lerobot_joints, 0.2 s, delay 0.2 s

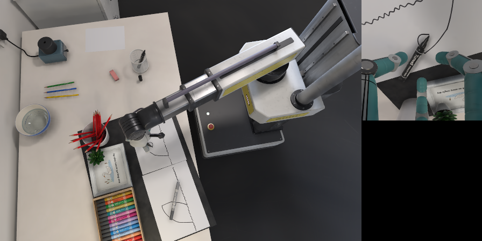R joints -19 82 82 0 -90 -30, 621 198 812, 0 0 -100, 65 76 0, 50, tips 0 -33 146, 29 16 147, -28 17 147. Torso joints 578. Camera 504 424 1804, -6 -28 -96, -99 17 1
{"j1.pos": -19.0, "j2.pos": 82.2, "j3.pos": 82.3, "j4.pos": 0.2, "j5.pos": -90.0, "j6.pos": -30.1, "grip.pos": 35, "thumb_x.pos": 0.0, "thumb_y.pos": -33.2, "thumb_z.pos": 146.4, "index_x.pos": 28.5, "index_y.pos": 16.4, "index_z.pos": 146.6, "middle_x.pos": -28.3, "middle_y.pos": 16.5, "middle_z.pos": 147.0, "t1.pos": 577.9}

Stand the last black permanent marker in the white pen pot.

{"j1.pos": -19.0, "j2.pos": 82.2, "j3.pos": 82.2, "j4.pos": 0.1, "j5.pos": -90.0, "j6.pos": -30.1, "grip.pos": 35, "thumb_x.pos": 0.0, "thumb_y.pos": -33.3, "thumb_z.pos": 146.3, "index_x.pos": 28.2, "index_y.pos": 16.1, "index_z.pos": 146.5, "middle_x.pos": -28.3, "middle_y.pos": 16.6, "middle_z.pos": 146.9, "t1.pos": 530.1}
